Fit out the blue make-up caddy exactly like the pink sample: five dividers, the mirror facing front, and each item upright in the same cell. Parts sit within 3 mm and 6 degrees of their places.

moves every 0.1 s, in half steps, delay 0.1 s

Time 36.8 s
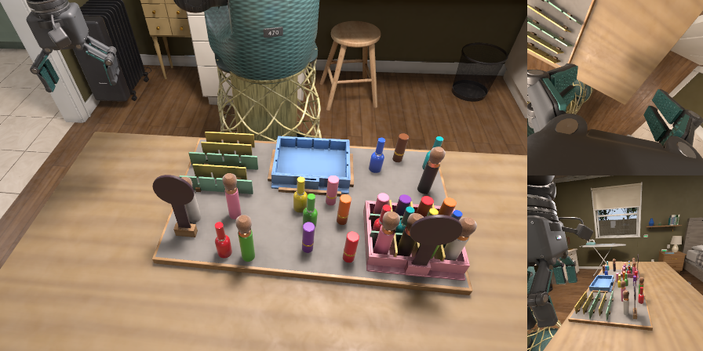C546 R404601416501600501401501485112e474489497

hold
Re483492508
Re455478522
Re438472530
Re434472531
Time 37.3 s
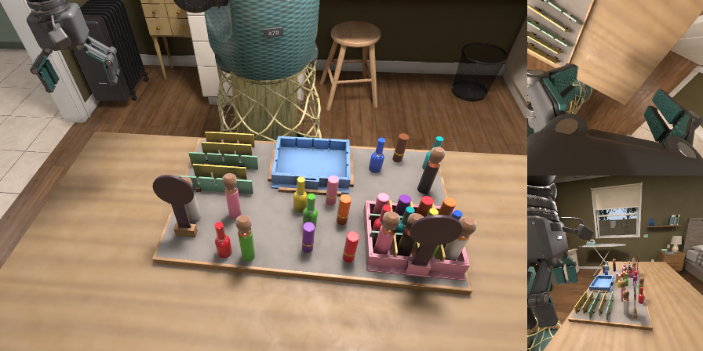C546 R404601416500600501401501485112e470487499

Re432476530
Re431478528
Re431482528
Re429484527
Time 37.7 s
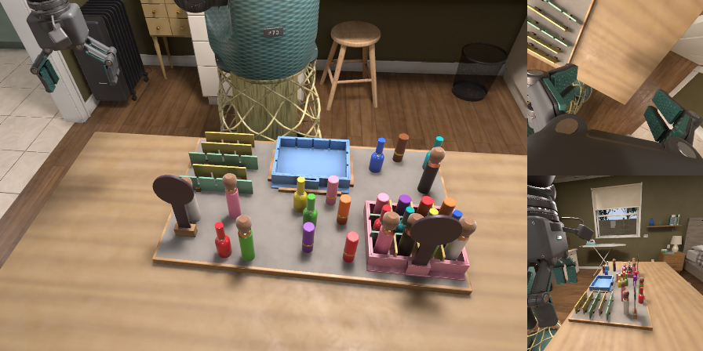C546 R404601416500600501401500485112e451481507

Re428488525
Re427490524
R501500501e428494522
Re430498521
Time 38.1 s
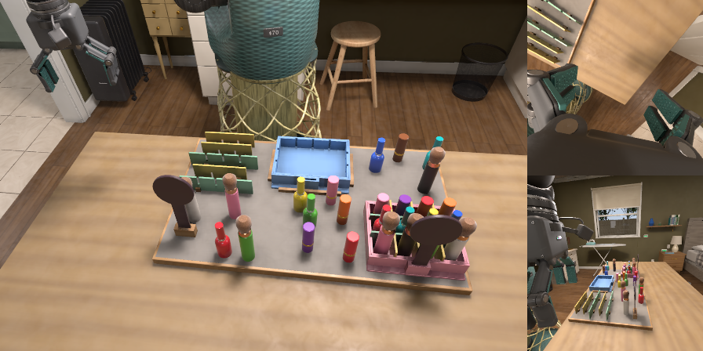C546 R404601416500600501401500485112e440479511

Re428500520
Re427502518
R504500499500504500460e449504512
R513498499500508500460
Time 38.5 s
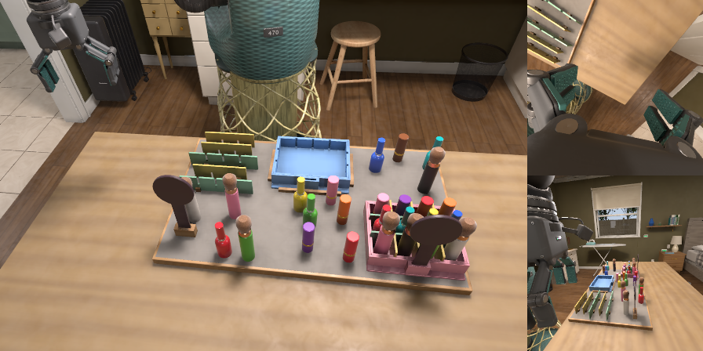C546 R404601416500600501401500486112e424478515

R527502500500520500460
R544512501500534500460
R557524500500546500460
R568534497499556499460
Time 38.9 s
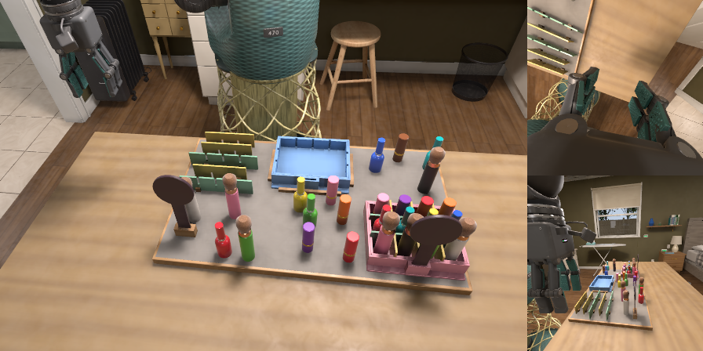C546 R413604416500600501401500511050e433478513

R578544499499562499468
R581546499500564500500
R579548501500566500500
R579548501500566500500e595522473
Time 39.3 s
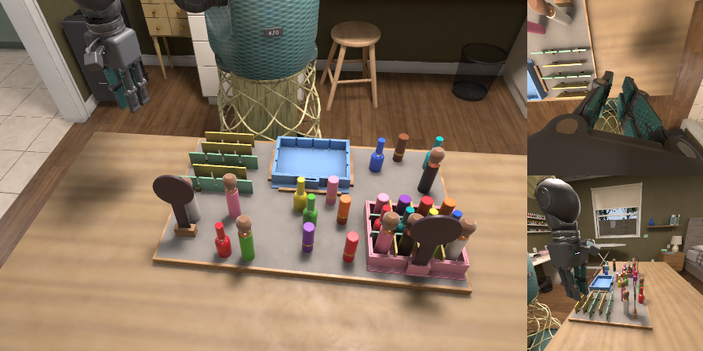C546 R428613416500600500414500551018e451480508

R578548499500564500500e589524476
R579552501499566499500
R581554499499566499500e580532478
R581554499499564499500e545524481
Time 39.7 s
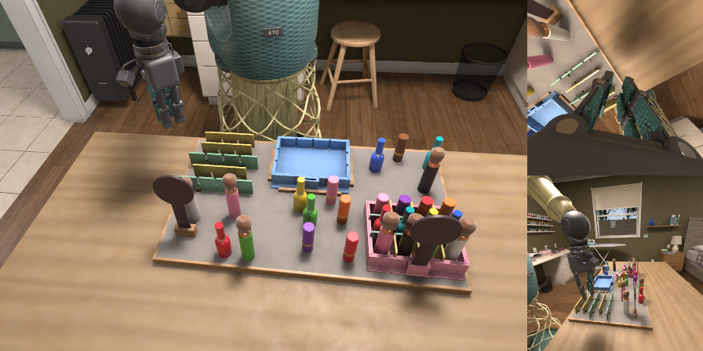C546 R448626416500600500456500590018e477488501

R576558501499564499500e519516477
R571560500499562499500e508516473
R562558500501554499500e499516469
R551554499501542499500e487514465
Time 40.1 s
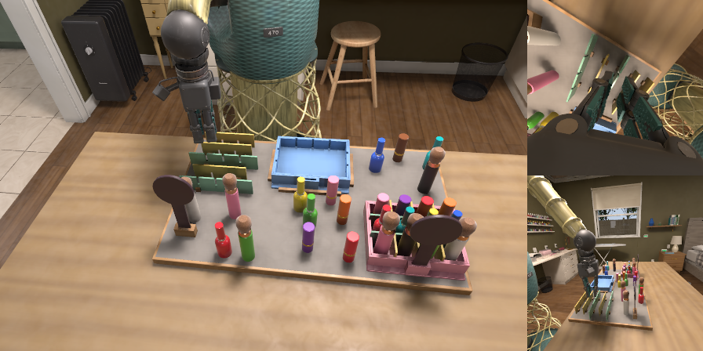C546 R464639416499600501500499600018e481492495

R533546500499526499500e480508467
R514534501e477506472
R504520502499502499500e480504481
R500508500
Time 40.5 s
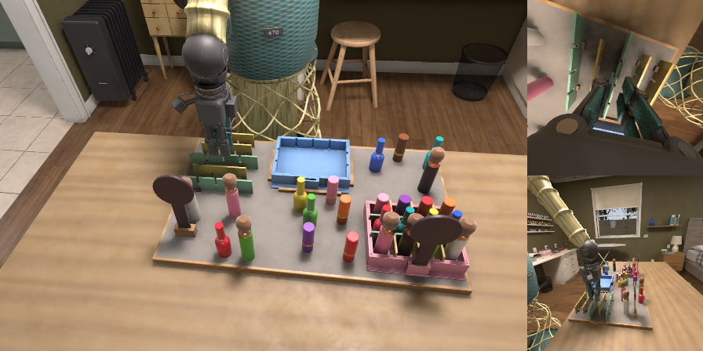C546 R468647416500600500512500599018e478494489

hold
R500498500500500500500
hold
R500508500
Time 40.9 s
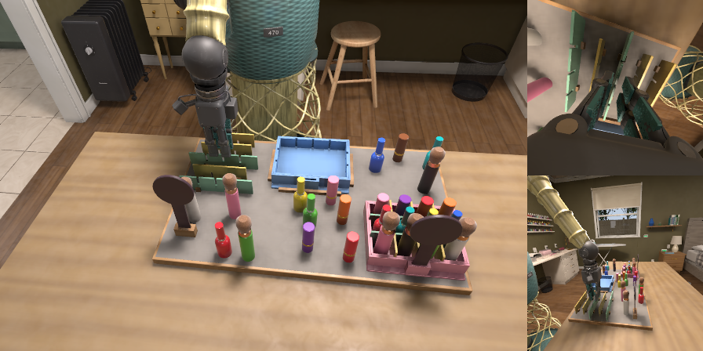C546 R468647416500600500513500599018e478494489

R501522501
R501532501
R500534500
R500524500
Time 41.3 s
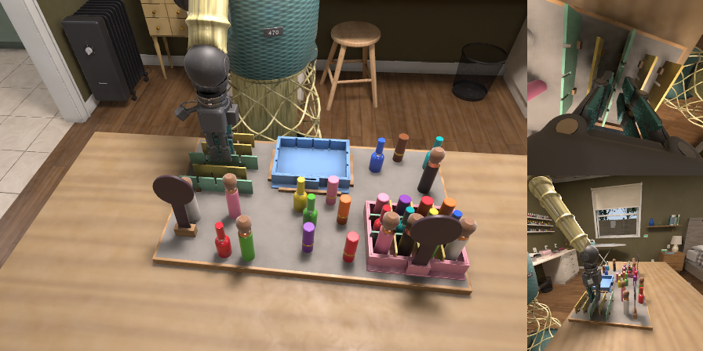C546 R468654416500600500512500599018e477497484

R500510500500500500500
hold
hold
hold
R500500500500500500482
